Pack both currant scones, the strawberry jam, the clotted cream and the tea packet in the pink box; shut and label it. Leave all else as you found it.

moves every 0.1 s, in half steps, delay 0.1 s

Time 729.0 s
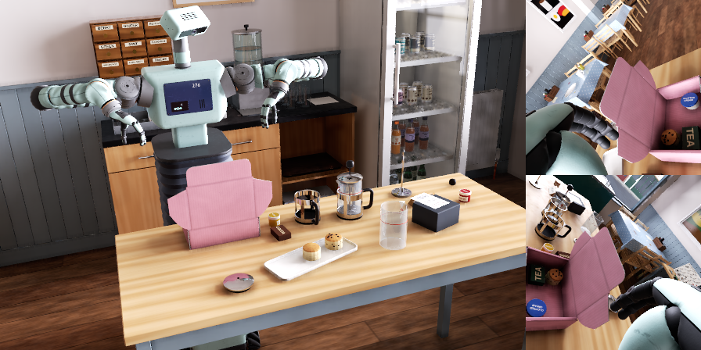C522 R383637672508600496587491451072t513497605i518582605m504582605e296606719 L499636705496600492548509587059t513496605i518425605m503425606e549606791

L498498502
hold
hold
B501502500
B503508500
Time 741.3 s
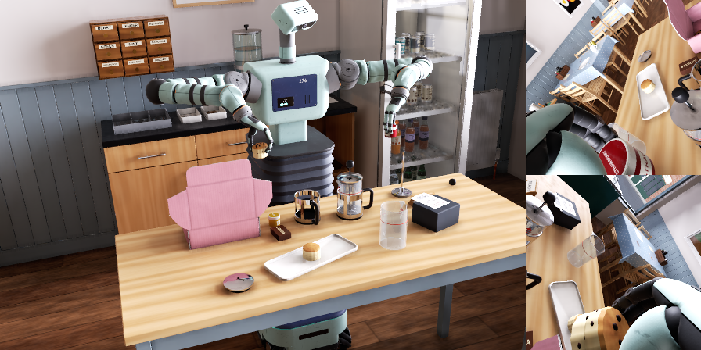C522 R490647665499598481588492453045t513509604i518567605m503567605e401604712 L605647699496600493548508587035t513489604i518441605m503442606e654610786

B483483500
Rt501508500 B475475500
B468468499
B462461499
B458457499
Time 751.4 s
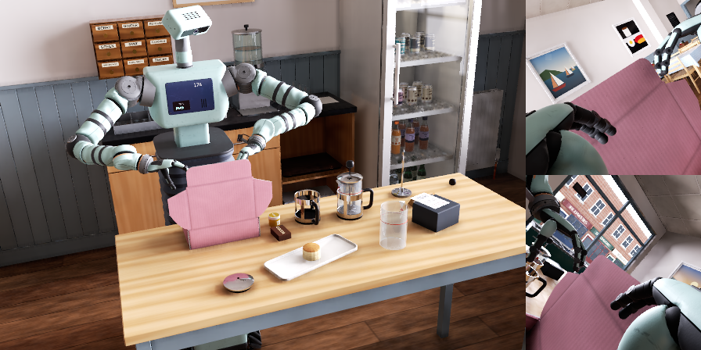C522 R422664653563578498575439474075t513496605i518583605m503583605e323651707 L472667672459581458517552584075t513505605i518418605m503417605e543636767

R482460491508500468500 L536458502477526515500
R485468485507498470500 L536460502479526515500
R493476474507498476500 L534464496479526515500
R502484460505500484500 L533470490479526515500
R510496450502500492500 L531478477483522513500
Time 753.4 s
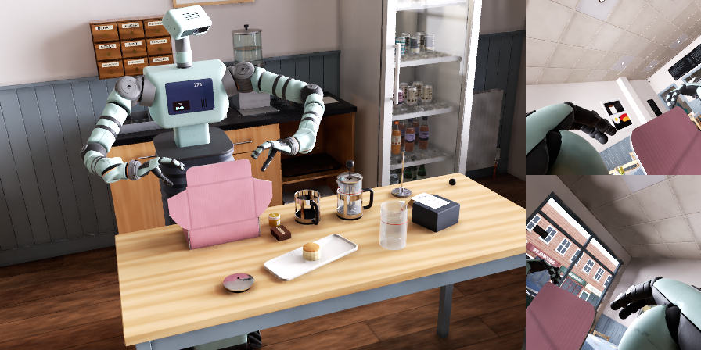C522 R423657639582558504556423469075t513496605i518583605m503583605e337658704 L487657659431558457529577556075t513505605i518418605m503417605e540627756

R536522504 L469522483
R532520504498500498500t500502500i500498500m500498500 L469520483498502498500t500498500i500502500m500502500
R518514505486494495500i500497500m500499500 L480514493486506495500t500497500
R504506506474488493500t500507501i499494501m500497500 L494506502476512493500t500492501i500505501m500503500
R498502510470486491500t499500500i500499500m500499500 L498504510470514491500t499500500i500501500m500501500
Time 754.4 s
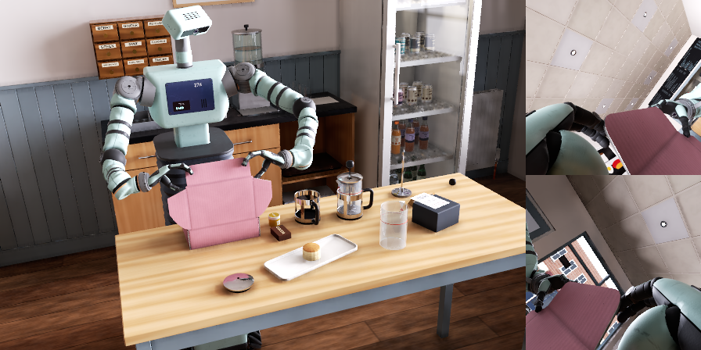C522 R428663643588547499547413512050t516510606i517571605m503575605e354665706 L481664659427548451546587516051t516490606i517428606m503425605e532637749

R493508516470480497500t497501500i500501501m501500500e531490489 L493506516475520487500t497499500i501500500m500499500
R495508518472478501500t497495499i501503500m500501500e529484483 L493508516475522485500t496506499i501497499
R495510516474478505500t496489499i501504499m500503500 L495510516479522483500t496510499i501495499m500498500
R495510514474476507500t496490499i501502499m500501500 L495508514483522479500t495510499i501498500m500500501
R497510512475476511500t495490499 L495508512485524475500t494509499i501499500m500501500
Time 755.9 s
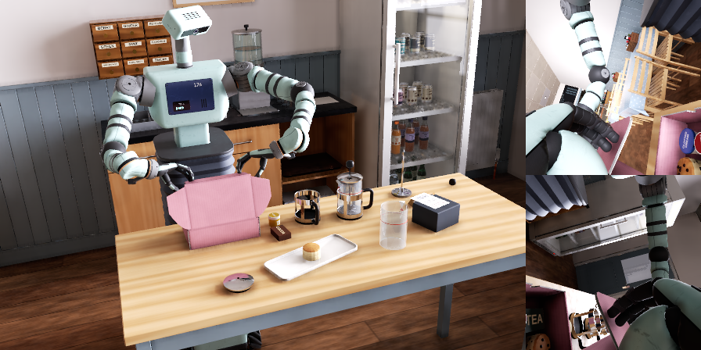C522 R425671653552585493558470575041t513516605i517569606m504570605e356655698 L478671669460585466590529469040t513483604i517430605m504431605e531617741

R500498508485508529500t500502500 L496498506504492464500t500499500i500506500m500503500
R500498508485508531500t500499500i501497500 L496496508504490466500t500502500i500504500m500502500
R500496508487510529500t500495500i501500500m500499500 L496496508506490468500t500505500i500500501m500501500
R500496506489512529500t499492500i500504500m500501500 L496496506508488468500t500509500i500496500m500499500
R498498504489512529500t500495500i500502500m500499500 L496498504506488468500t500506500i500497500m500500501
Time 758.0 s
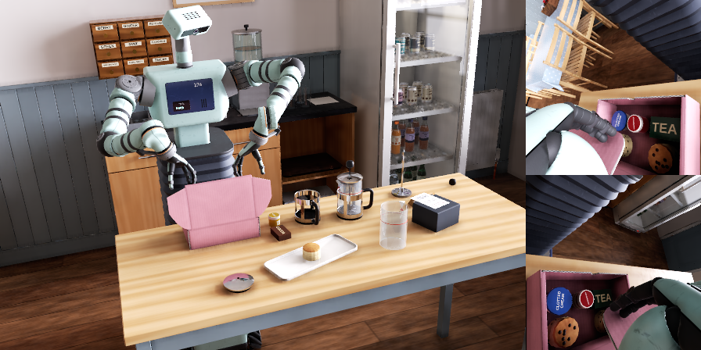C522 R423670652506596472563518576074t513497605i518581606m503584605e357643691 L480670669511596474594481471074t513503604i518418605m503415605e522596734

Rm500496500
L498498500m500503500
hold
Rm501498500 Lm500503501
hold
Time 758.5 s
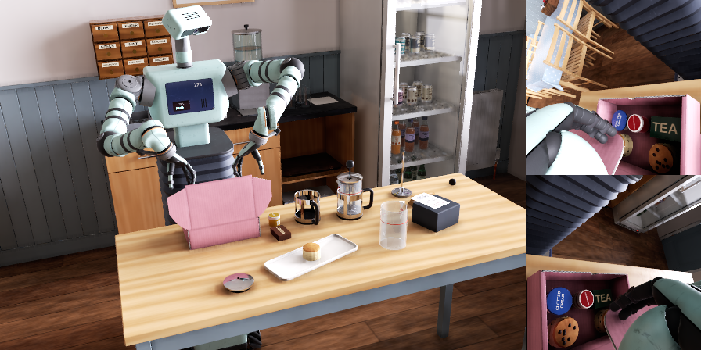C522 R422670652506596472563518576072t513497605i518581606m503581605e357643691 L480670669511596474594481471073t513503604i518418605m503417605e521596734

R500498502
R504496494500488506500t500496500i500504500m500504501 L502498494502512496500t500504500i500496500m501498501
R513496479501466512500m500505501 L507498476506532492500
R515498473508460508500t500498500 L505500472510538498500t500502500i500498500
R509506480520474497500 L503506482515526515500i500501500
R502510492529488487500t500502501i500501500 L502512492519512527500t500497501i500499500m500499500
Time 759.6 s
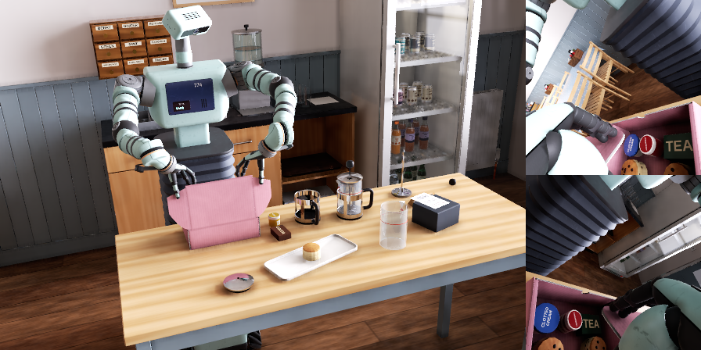C522 R425673648521598501549489586063t512505607i517578607m504583606e368637689 L481673665482598488589511456063t512495607i518422607m504416606e515610728

R493500514505528488500t501508500i500497500 L495500516497474512500i499503500m499505500
R495500512505528488500t501505500i500499500 L495500512499474514500t502493499
R497500512507528486500t502499500i500502500m499497500 L493500512499472516500i500502500
R497500514507528484500i500503499m499498500 L493500512497470516500t503492500i500502500m499505500
R497502514507528484500t503501500i500501500m499497500 L493500512495472518500t503491499i500503499
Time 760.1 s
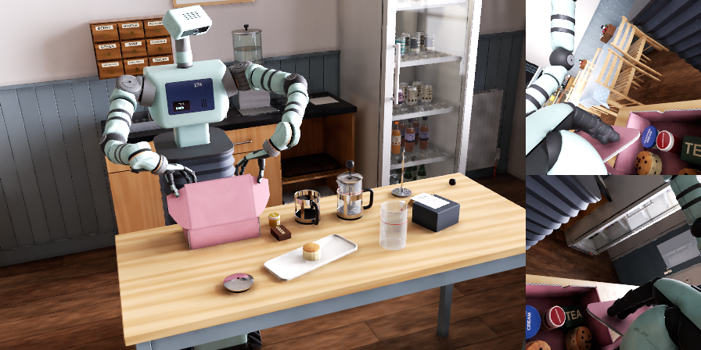C522 R424673651532595499568478570059t510506606i517576607m504581605e356648694 L479673668474595481595522480057t510492606i517427608m505418605e527611737

R497502512507526484500t503504500 L493500512495474518500m499506500
R498502510507522484500t504506500i500498500 L494500508497478516500
R500502508507518484500t505508500i500497500m499496500e493536524 L492502506497482514500t504489499i500503499m498508500
R502504508505514484500t505509500i500497500e499534524 L492502506497486514500t504488499i500504499m498509500
R504504508505512484500t505511500i500497500m499495500 L492502504495488516500t504487499i500504500m498509500
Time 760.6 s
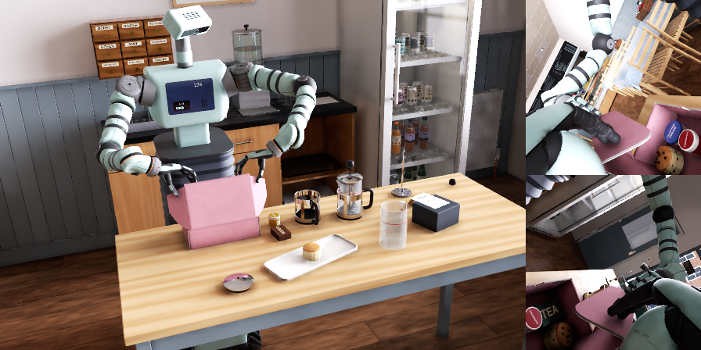C522 R425673653545589496576464554059t508506605i517574607m505580605e351658701 L478674670465589471593536498053t509491605i517431606m506420605e534616745

R504504508507510484500t505511500i500496500m499494500 L492502502495490518500t504485498i500505499m498512499
R504504508507508482500t505511499i500496499m499494500 L492502502495492518500t504484497i500506499m498512499
R506502506507504480500t504511499i500497499m499494500 L492504502493494520500t504483497i500507498m499512499
R506502504507500478500t503508499m500495500 L494504500493498522500t502490499i500503500
R506504510503498480500t502502500i501502499 L494506504493502516500t502496500i500498500m499506500
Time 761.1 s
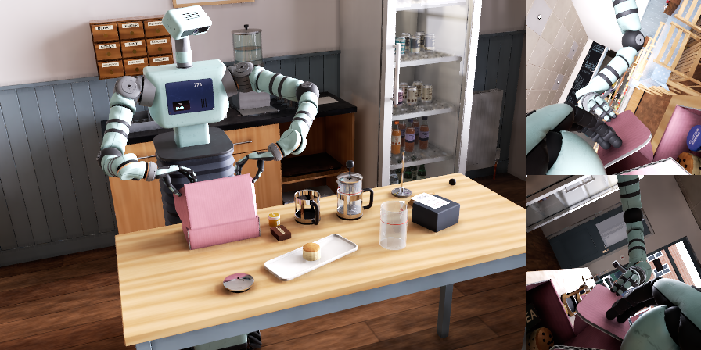C522 R425674655559581497572449546048t511511605i517569606m504575605e351664705 L476674670452580464585552502039t511484604i517438605m504428605e536625749

R501508518496496490500t502500500m500499500 L491510514492504504500
R497512524490492500500 L489514524492508496500
R495518530488488503500 L489520525492512490500
R492524532488484505500t502506500i500497500m500496500 L487526527493514488500
R492530532488482507500m500495500 L485532531493516484500
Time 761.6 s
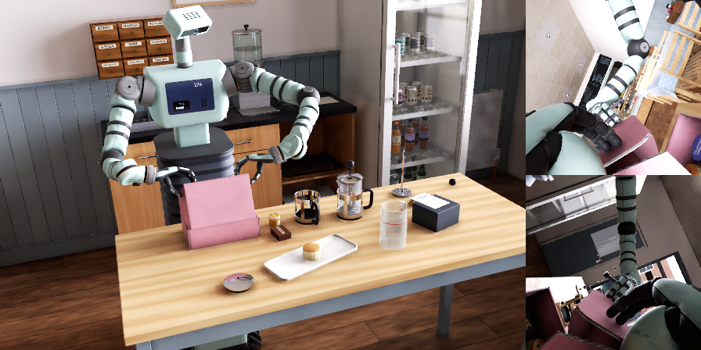C522 R425677660563578496566449554050t510509604i518570605m504573605e349667709 L474677675449577461585552491041t511485604i517435605m503428605e537627751

R494534534486482509500t504508500 L486536533493518482500
R494538538484484509500t506508500 L488536533493516482500t502494499i500502500m501506500
R496542538481484511500 L488538531491516480500i500503500
R496542532481486511500t503506500 L489540529489514479500m500504500
R497542528481488511500t502507500i500497500m500496500 L491540526491512480500t501495500i500503500m500503500
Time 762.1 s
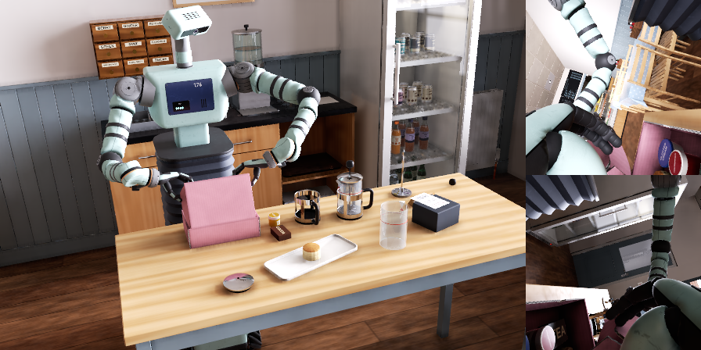C522 R422687668557582493561464571042t513513604i518568606m504569605e347671714 L471687683457582462590536475032t513480604i517437605m504435605e537627751

R495540522479490511500t500506499i500495499m500495499 L491538520491510480500t500495500i500503500m500503500
R495538518481492511500t499500500i500498500m500498500 L491538516491506482500t500502501i500501500m500501500
R497524512488496507500t499503500i500495500m500495500 L495524512493504488500t499502501i500503500m500504500
Lm500504501
Rt500503500i500495500m500496500 L500498502500500498500t500501500i501500500m500502500
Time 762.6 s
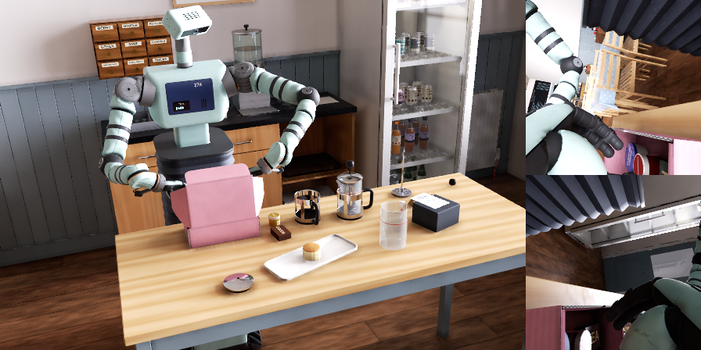C522 R421697672551585484558480579031t513519604i518562605m504563605e347674717 L470697687467584458592520467026t513479604i517441605m504439605e537627750

Ri500496500m500496500 Lt501493499i500503500m500501500
Rt500502500i500498500m500499500 L498498502t500499500i500500501m500502500
Rt501509498i500494498m500498499 Lt500498500i500501500m500502500
R498498502t500499500i500499500m499500500 Lt500503500m500501500
R498512506492498504500t500504499i500497499m500498500 L498512506496502494500
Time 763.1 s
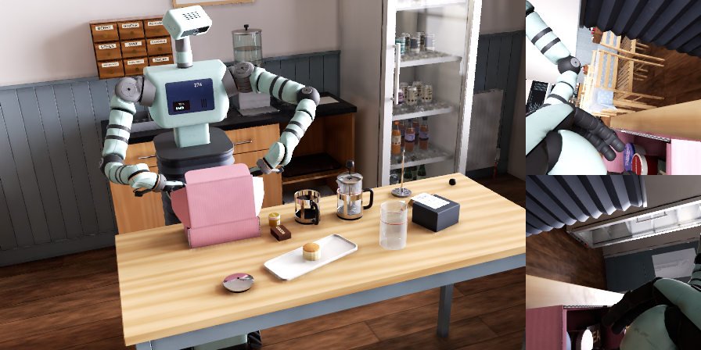C522 R421697672550585484558480579020t513525604i518555604m504559604e347674717 L470697687467585458592519467022t513477604i518442605m504442605e536627750

R498530510484496507500t500496501i500502501m500500501 L496528508491504486500t500502500
R498524510488496505500t500497501m500498501 L494522508493502488500
R498508506
Rm500499500 L500498502
hold
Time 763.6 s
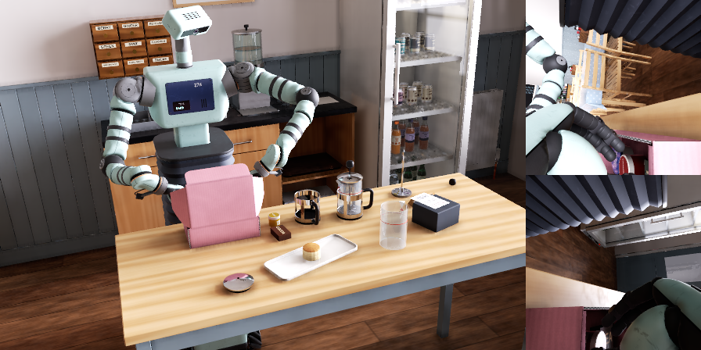C522 R421702673548585478557489581023t513521605i518557605m503558606e347675720 L469702688473585455593511465024t513479604i518443605m504442605e536627749

R498496502500502500500t500499500i500501500m500501500 L500496502t500503500i500497500m500498500
R480476503504506500500t500493500i500507500m500507500 L515476513504496502500t500508500i500492500m500492500
R458452502508510502500t500488500i500512500m500512500 L537450524508490502500t500513500i500487500m500487500
R452440498514516503500t500488500i500512500m500512500 L545436522514484505500t500511500
R460438492520522503500 L541434512522478507500
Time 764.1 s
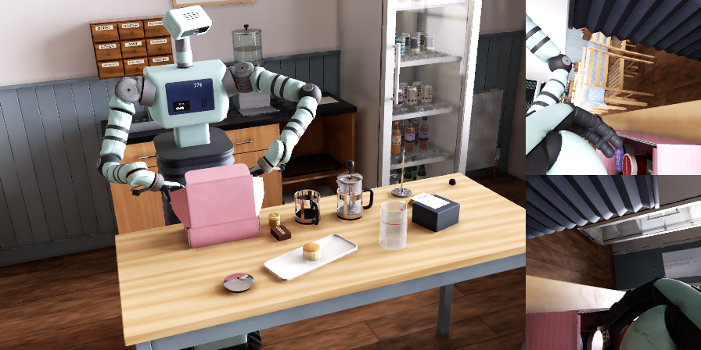C522 R415695673545587479562486577040t513513605i518566605m503566606e339673719 L475695691474587457595514471043t513488604i518433605m504433605e541620755

R469440487522524505500 L540432500524474507500
R475442479522524505500 L540434492524474507500
R479440477522526505500e483470475 L537436488524474509500
R481440477524526505500 L535438486524474509500
R483444477522526505500 L531442481524474509500
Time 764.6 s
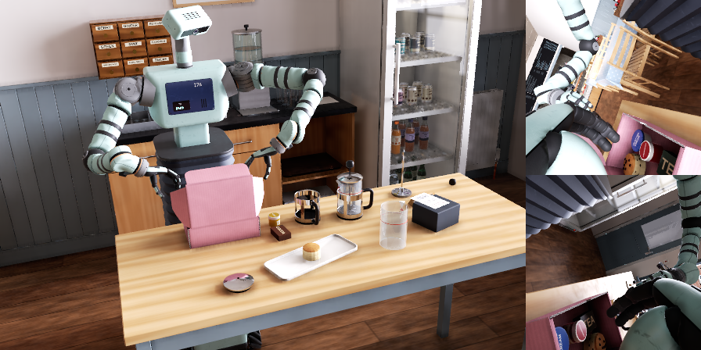C522 R407677668536593489581475553051t513508605i518571605m503571606e332664712 L487676690476593473597526502051t513492604i518429605m504429605e544608761

R487448475522526505500 L525444475524474507500
R493452472522526503500 L520450467524474507500
R500454466522526503500 L516456461524474507500
R506460462522526505500 L512460455524474507500
R512464461522526505500 L506466448524472509500
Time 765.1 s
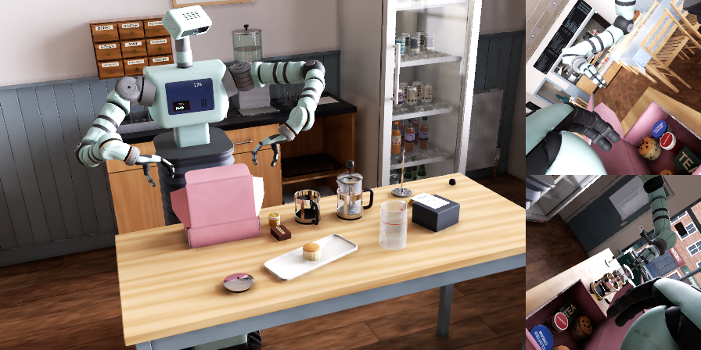C522 R405666660531595500591470528051t513508605i518571605m503571606e331654704 L493664682474596487591529529051t513492604i518429605m504429605e541602756

R518468459522526505500 L503470442524472509500
R522470459520526505500 L499472440522474507500
R526474457520526505500 L495478442522474505500
R528476455522526505500 L491486445522474507500
R530480457522526505500 L482504453520476507500
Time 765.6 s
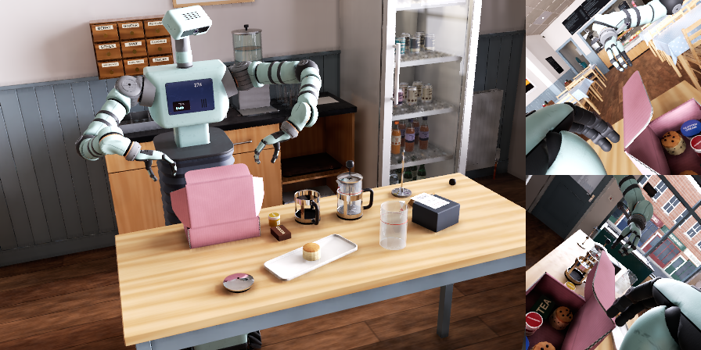C522 R411659648527595513596473499051t513508605i518571605m503571606e339645696 L493657665468595502578525558051t513492604i518429605m504429605e533601744

R534490464520526505500 L472522461516480505500
R537506474516524505500 L477520477508488502500
R541520484514520505500 L490506494502496500500
R530518495508512502500
R512506503502504500500
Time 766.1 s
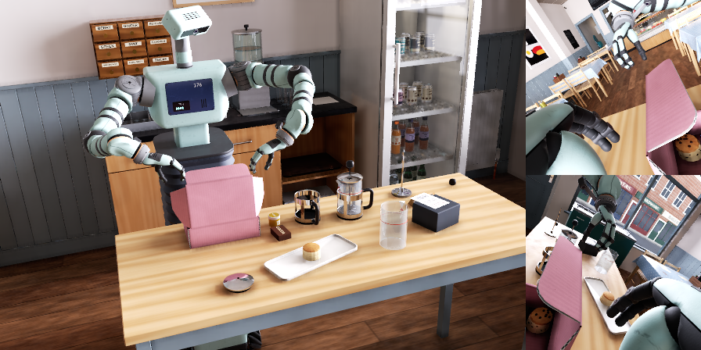C522 R421660640527593525594480474051t513508605i518571605m503571606e348642692 L488661658464593508569521569051t513492604i518429605m504429605e528603738

hold
hold
hold
hold
hold
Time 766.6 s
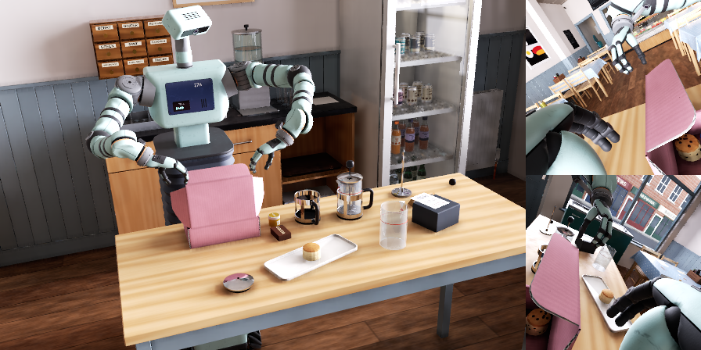C522 R422661640527593524594480473051t513508605i518571605m503571606e348642692 L488661658464593508570521569051t513492604i518429605m504429605e528603738

R500496506 L500496504
hold
hold
L498496504
hold
R502502502500498500500t500498500i500503500m500502500 L498502504500498500500t500502500i500497500m500498500
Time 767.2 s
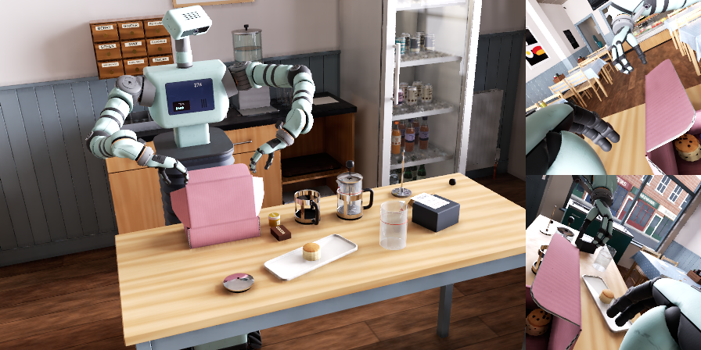C522 R422661640527593524594480473051t513508605i518571605m503571606e347642692 L488661658464593508570521569051t513492604i518429605m504429605e528603738

R506514504498490498500 L494514506498494502500
R510524504498486496500t500498500i500502500 L490524508496492502500m500498500
R512526507498484496500 L488528509494492502500
R512526507498484498500 L488528509494492502500
R510526504498484498500 L488528507496492504500
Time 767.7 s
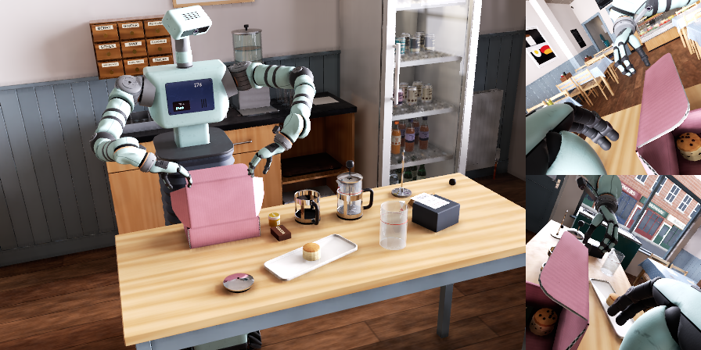C522 R424667641527593526596477484055t513506605i518573605m503573606e353644692 L486667659463593503565524572055t513494604i518427605m504427605e531607741

R508524506496488496500 L490524508496492504500t500497500i500502500m500501500
R502516508496498494500t500507500i500495500m500497500 L494516510494492504500t500493500i500505500m500502500
R496508510498508494500t500503500i500497500 L495506512494490504500t500498500i500503500m500503500
R493504514500516494500t500505500i500497500 L493502512496484504500
R493502516500522494500t500499500 L489502512496480504500
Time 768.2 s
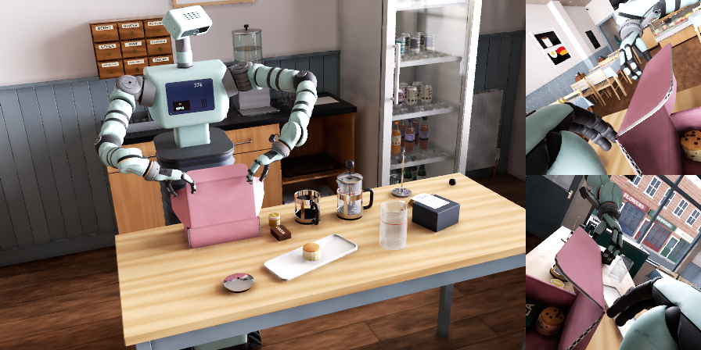C522 R425672642530592525595472487049t513509605i518570605m503571606e352649695 L484672661459591495557530576048t513490604i518430605m504429605e534610745

R495502514500526496500 L489502512498478502500
R499500514502528498500 L488500509500476502500
R501500514502530498500e477530527 L486500507500476504500
R501502516502530496500 L484500507500480504500
R503502516502530494500 L482500507500482504500t501499501
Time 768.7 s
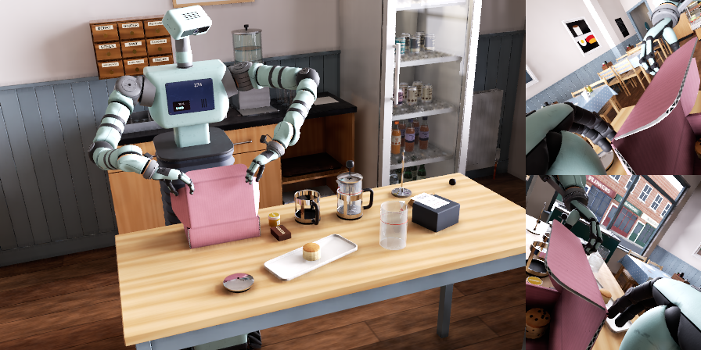C522 R426673645538591517588470462049t512508605i518570605m503570606e343657702 L481673663459590485538532587050t512493604i518430605m504430605e536607747

R507502518502530494500 L480500505500486504500t501498501
R511502521500528496500t501501500 L482502505t502497501
R513504523500522496500 L484504507500498502500t503496500
R515506525498512496500t503502500 L487506513498502504500t503495500
R513508527498504496500t504503500 L489508518496506502500
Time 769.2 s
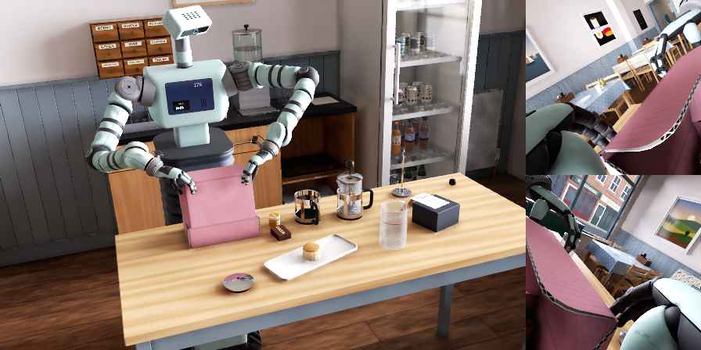C522 R428674650545589508574467442051t510507604i518570605m503570606e339663708 L477674664458589482530533589051t511493605i518430605m504430605e536608748

R507512528498496496500 L491512522496508502500
R499514528498492496500t505503500 L491514526496508502500t503496500
R495516528496492494500t505503500 L491516526494508504500
R493516526494494494500 L491516526492508504500t503497500
R495512520496494494500 L493512522492506504500
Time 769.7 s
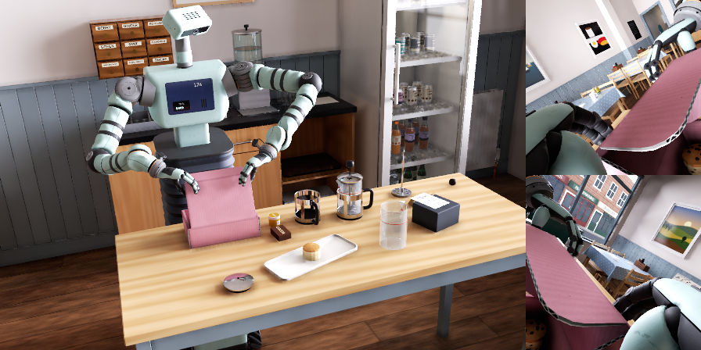C522 R428678657549587507575462446049t512509604i518570605m503570606e337668714 L475678670455587481536538585048t512490604i518430605m504430605e540617753

R497508516496496496500 L495508516
R498504508498498498500t503502500 L496504508
Lt503499500
R500500502i500501500 Li500501501
Lt503500500
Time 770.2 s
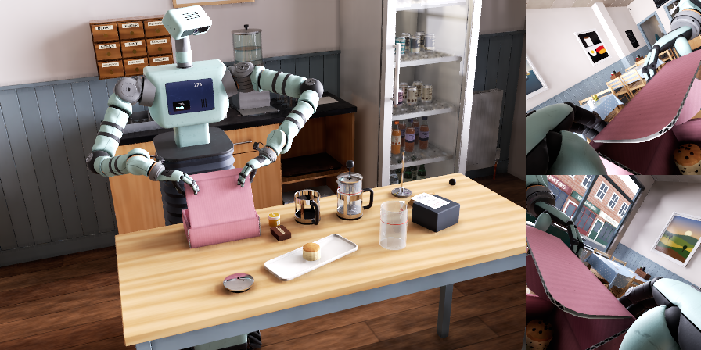C522 R428680659551586506575459448048t513509604i518570605m503570606e336669716 L474680672453586479537540584048t513490604i518429605m504430605e540620755

Rt502501500 Li500502500
Lt502500500i500502500
R498500506i500499500 L498498504498502500500
R495502512500498498500 L494502510
R495506518498498496500 L491506516496504502500
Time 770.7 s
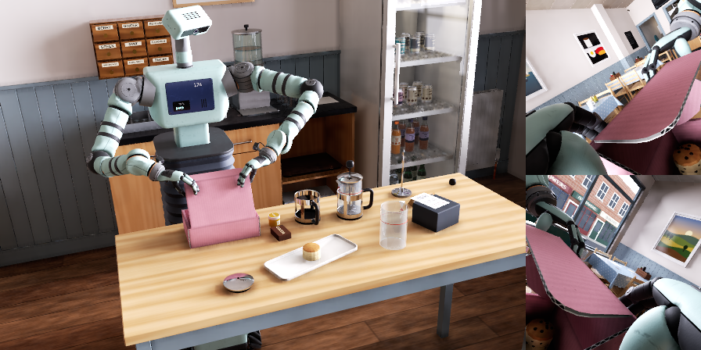C522 R427681660552585506575459449049t513509604i518570605m503570606e335670717 L473681673453586479538542583049t513491604i518430606m504430605e541621755

R495510520496496494500t502500501 L491510518494506504500t501500500
R495512518494494494500 L493512518492506504500
R495514518494494492500t501501501 L495512518490506504500
R495514518494494492500 L495514518490506506500
R495514516494494492500t501500500 L495516516492506506500i500501499
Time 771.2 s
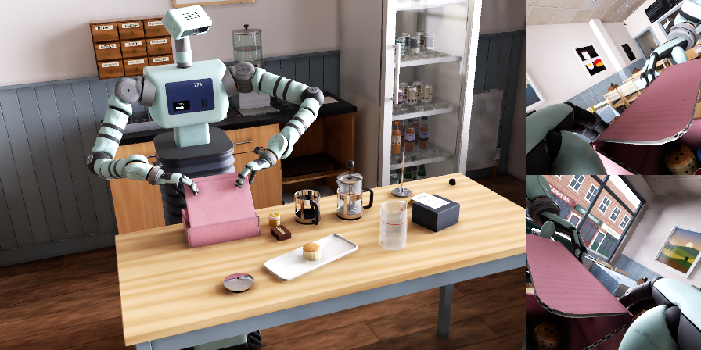C522 R426684665556582505575452454050t513508605i518570605m503570606e334673723 L472684677449582475541549577050t513492604i518430606m504430605e542633762

R495516516496492492500t500504500i500496500m500498500 L495516516492508506500t502498501
R495516514496492490500t500506499i500495500m500497499 L495516516492508506500
R493518514494492492500 L495516514492508506500
R495516514494492492500t501507500i500495500m500498500 L495516512490508506500
R495516512496492492500t501506500i500494500m500498500 L497516512492508504500t500498500i500502501m500501500
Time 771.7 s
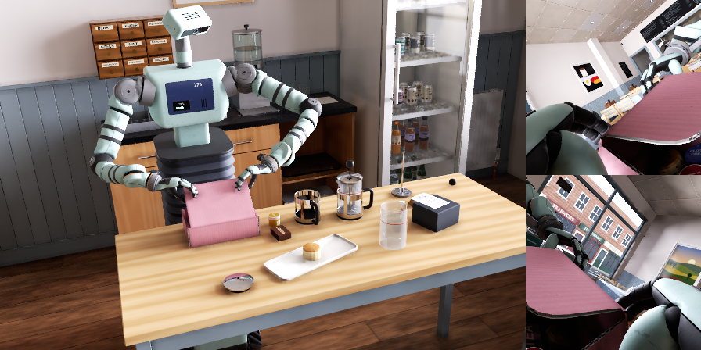C522 R425689668563577506573443462046t512510605i518570605m503567605e334677728 L472689681443577473544557569050t513492605i518430605m504430605e539645768

R496514508496492494500m500498500 L498514510494506504500t500494499i500505500m500503499
R496510506498494496500t502504500 L498510508496504504500
Rt502502499i499496499 Lm500502500
Rm500501500 Lt501493500i500506500m500502501
Rt501500500i499497500 Lm500502500
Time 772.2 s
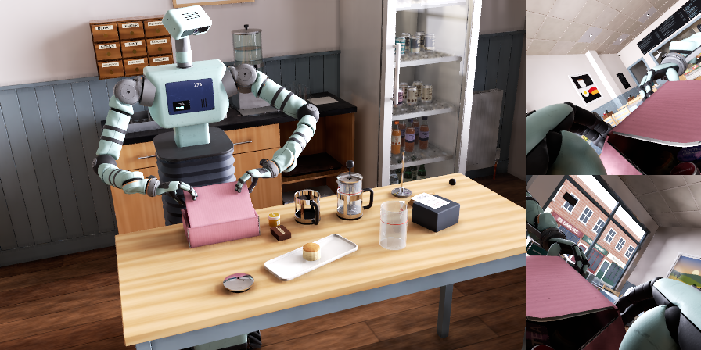C522 R425692669565575508573440466044t513511604i518569605m503566605e336678730 L471692682440575473545560566045t512490604i518432605m504433605e538649770

Ri500498500 Lt501495500
Lt501498500i500504500
Rt501501500 Lt501499500i500503500
Lt501499500m500499501
Ri500499500 Lt501499500
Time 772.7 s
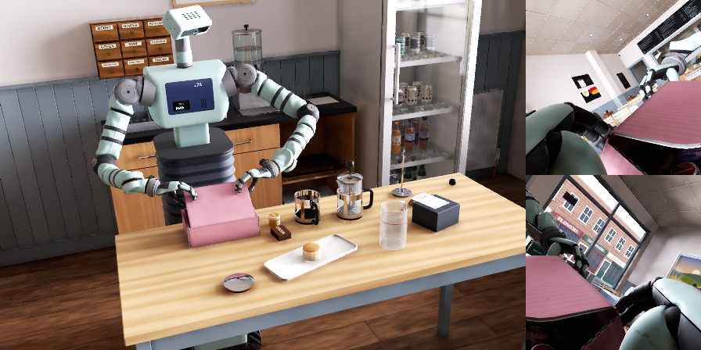C522 R425692669565575508573440466046t512509604i518569605m503567605e336678730 L471691682440575473545560566044t512490605i518432605m504434605e538649770

Lt501499500i500502500
Rt501501500 Lt501499500
Lt501499500
hold
Lt501499500i500501500
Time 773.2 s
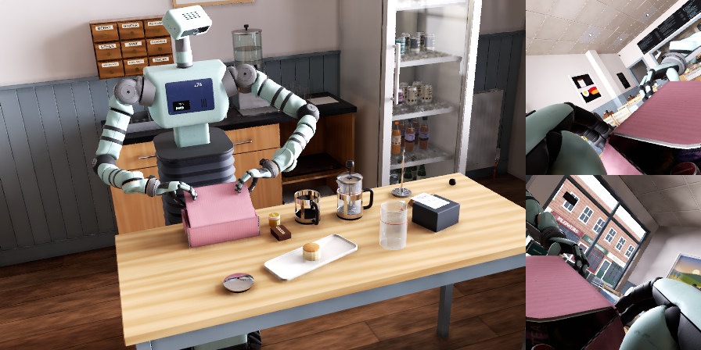C522 R425692669565575508573441466047t512509604i518569605m503567605e335678729 L471691682440575473545560566046t512491605i518432605m504433606e538649770

R498500504t500501500i500499500 L500500504t500499500
R492496502t500499500i500501500m500501500 Lt500501500i500499500m500499500
R480480497500502500500t500498500i500502500m500502500 L502500504t500502500i500498500m500498500
R474462499502506506500t501498500i500503500m500503500 L502502506t501500500i500499500m500499500
R483444517503512516500t501498500i500503500m500504500 L500502506t501501500m500499500
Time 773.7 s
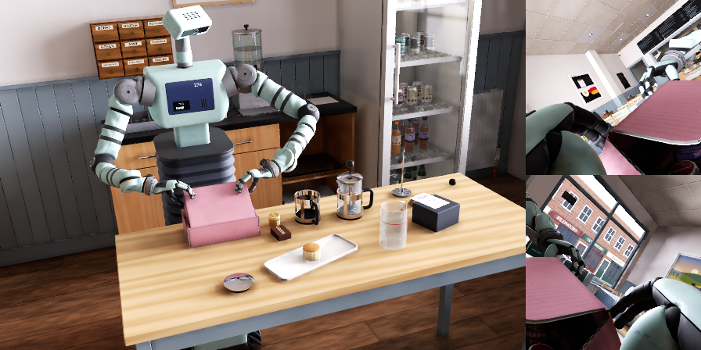C522 R421688669564577507573442464050t512507604i518571605m503568605e331676729 L472692683440575472545560566050t511492604i518428605m504432606e538649771

R500436536503518522500t501504500i500497500m500499500e457472488 L500502506t501505500i500497500m500494500
R520446543505520524500t501506500e483482485 Lt501509500i500493500m500489500
R536464542507522524500t500501500i500499500m500500501e513496481 Lt502509500i500493500
R548478536507524524500t500503500i500498500m500499500e543508478 Lt502507500m500496500
R557490533505524526500t500510499i500493499m500496499e565516475 Lt501500500
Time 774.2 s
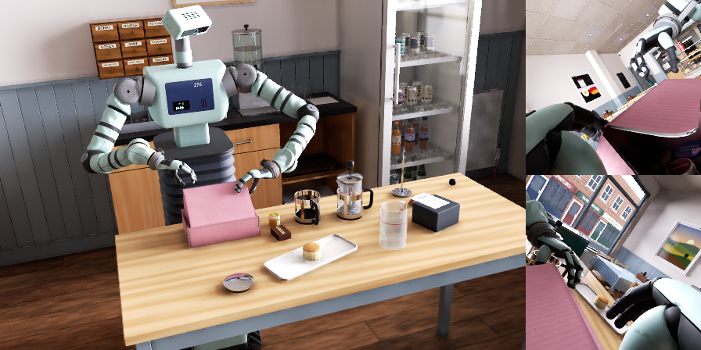C522 R427677679545589500576462447046t513510604i518569605m503569605e330673725 L472693683440575472545560566069t513502605i518420605m504422606e538650771

R559492531505524526500t500501500i500499500m500499500e580514470 Lt500497500i499500500
R559492531507524526500e590510470
R559494531507524526500 Li500501500
R553498529505522524500 Lt500497500i500502500
R541508518503516518500 Lt500493501i500505501m500502500
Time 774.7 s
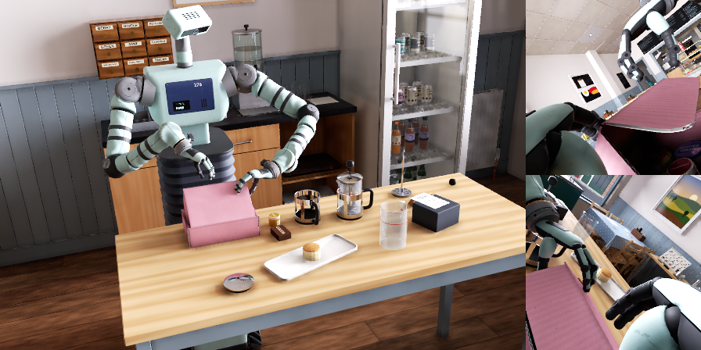C522 R443677686521598497569483429043t513512604i518567605m503568605e355675718 L472693683440575472545560566066t513499605i517419605m504422606e538650771

R528516505501510512500
R516524497502506508500 Lt500494500i500506500m500503499
R510526494500504504500
R502516496 Li500506501
R498504500 Lt501495500i500505500m500503500
